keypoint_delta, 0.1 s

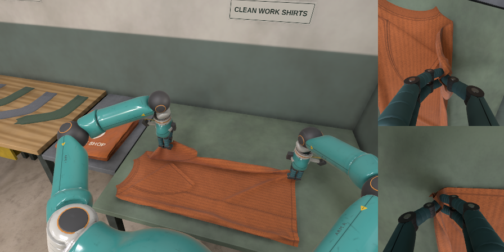R 411 730 659, 8 97 23, -26 24 -93, 0, tips 0 -8 145, 12 5 146, -12 5 146. L -81 637 730, 6 97 23, 26 -24 94, 0, tips 0 8 145, 12 -3 146, -12 -4 146. Base. Camera 787, 0 60 80, 100 0 0

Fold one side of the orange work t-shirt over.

R497501487502497512502499512t500531479i500474485m500476486 L495507483503497507503499507t500469480i500525484m500523486 B500500500
